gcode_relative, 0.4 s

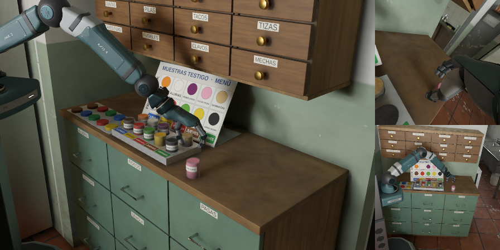R 768 96 950, 9 19 -98, 99 -13 7, 53, tips 15 13 125, 22 81 126, 4 81 125. Base. Camera 1117 -1047 1500, -28 88 -38, 95 30 0

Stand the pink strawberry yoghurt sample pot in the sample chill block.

G91 G1 X17.3 Y-39.1 Z-13.9 A-8.9 B4.2 C7.7 S53.6
